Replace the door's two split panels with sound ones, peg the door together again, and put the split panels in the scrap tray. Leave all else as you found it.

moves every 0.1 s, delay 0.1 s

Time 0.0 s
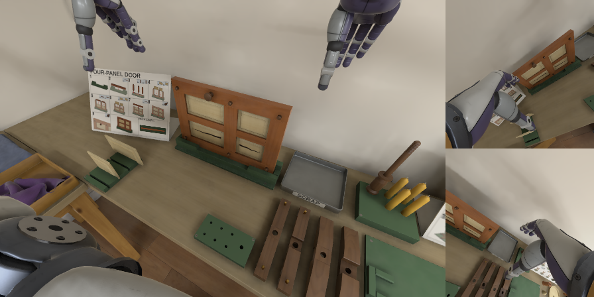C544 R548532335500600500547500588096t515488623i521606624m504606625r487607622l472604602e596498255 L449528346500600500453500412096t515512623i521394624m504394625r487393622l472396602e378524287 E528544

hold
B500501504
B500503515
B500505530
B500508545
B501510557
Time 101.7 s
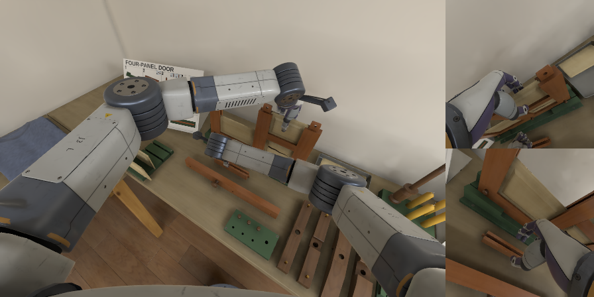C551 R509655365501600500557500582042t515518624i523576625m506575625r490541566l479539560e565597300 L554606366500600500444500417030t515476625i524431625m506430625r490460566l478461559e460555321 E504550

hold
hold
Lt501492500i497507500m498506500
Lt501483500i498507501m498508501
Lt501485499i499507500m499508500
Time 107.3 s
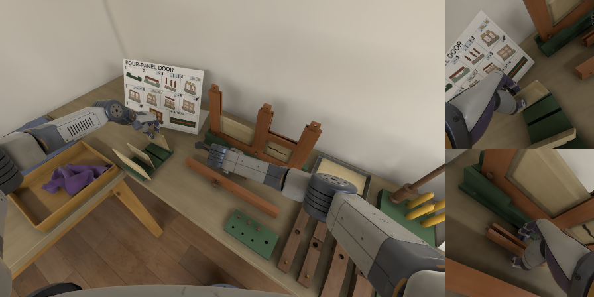C551 R509667365501600500557499582042t515518624i523576625m506575625r490541566l479539560e562601297 L427643390502600502444503417005t515464625i519444625m504445626r490460566l478461559e386573296 E504550

L500500500500500499500
hold
hold
hold
Rt502514500i498493501m498492501
Rt501517501i499493501m497493502
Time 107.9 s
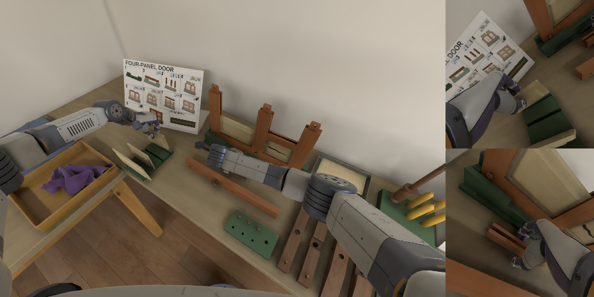C551 R509667365501600500557499582042t515518624i523576625m506575625r490541566l479539560e562601297 L427643390502600502444503417005t515464625i519444625m504445626r490460566l478461559e386573296 E504550

Rt502517500i499493501m498493502
Rt501511499i500493500m499491500
Rt501509498i499493500m500490499
Rt501514496m500489498
Rt501520494i499493500m501488497
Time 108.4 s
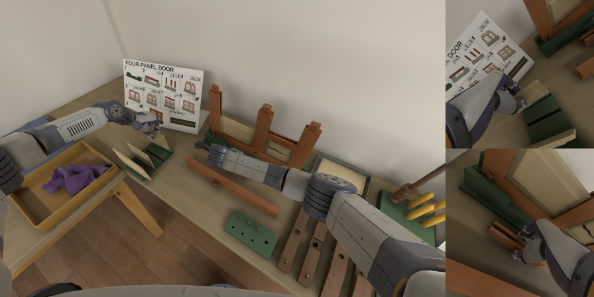C551 R509667365501600500557499582020t516532626i522568627m503567628r490541566l479539560e562601297 L427643390502600502444503417005t515464625i519444625m504445626r490460566l478461559e386573296 E504550

Rt501523493
Rt501525491i500491499
Rt500526491
hold
hold
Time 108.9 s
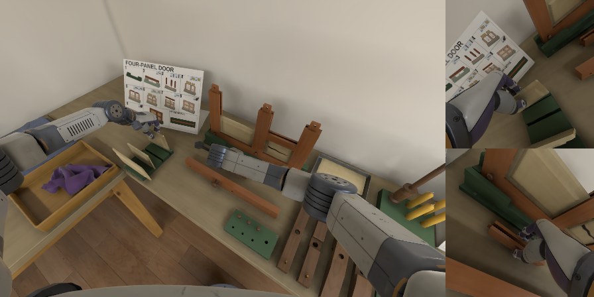C551 R509667365501600500556499583018t516534626i522568628m503567629r490541566l479539560e562601298 L427643390502600502444503417005t515464625i519444625m504445626r490460566l478461559e386573296 E504550

R501491500 L501504501500502501500
R501479501e508491506 L502509501499504501500
R500463502e511486509 L502511501499505501500
R500453502e511483510 L501511501
R500446503e510480511 L500509500500502501500
